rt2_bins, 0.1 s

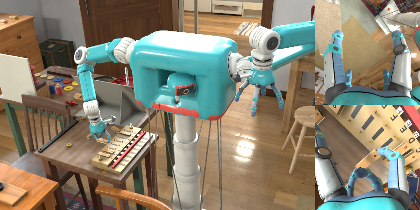R 104 -432 81, -17 1 -98, 98 -3 -17, 71, tips 0 -102 103, 38 0 125, 0 -17 79, -39 0 125. L 269 379 559, 0 0 -100, 1 -100 0, 126, tips 0 73 123, 73 0 123, 0 -73 123, -73 0 123. Base. Camera 1318 573 1162, -76 -41 -50, -45 89 -6

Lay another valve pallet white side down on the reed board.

0 129 141 127 128 127 130 111 128 128 128 128 128 128 128 128 128 128 128 128 128 128 128 128 128 128 0 128 128 128 128 128 128 128 128 128 128 128 128 128 128 128
